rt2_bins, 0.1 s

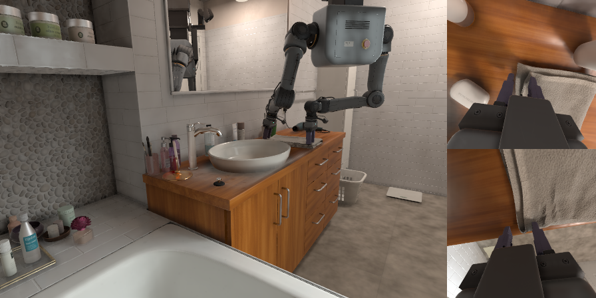R 109 104 222, 1 0 -100, 65 -76 1, 44. L 336 297 223, 20 16 -97, 64 -77 1, 33. Base. Camera -1266 916 544, 95 -19 -23, -20 -98 -3

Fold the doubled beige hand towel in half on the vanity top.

0 127 129 138 128 128 128 92 128 128 138 128 128 128 93 128 128 128
